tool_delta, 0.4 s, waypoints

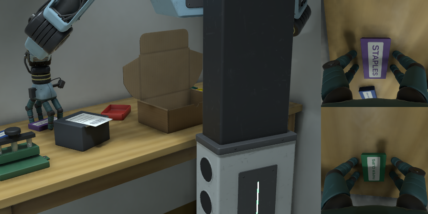R 285 460 1706, 0 100 0, -73 0 68, 71, tips 19 -44 131, 19 44 131, -19 44 131, -19 -44 131. L -386 460 1419, 0 100 0, 80 0 -60, 76, tips 19 47 131, 19 -46 131, -19 -46 131, -19 46 131. Base. Camera 1274, -1 28 96, 100 2 0

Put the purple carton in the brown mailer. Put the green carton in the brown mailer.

R500500500500500500477t500511499i500488500m500488500r500512500 L500500500500500500474t500487500i500513500m500513500r500487500 B500500500
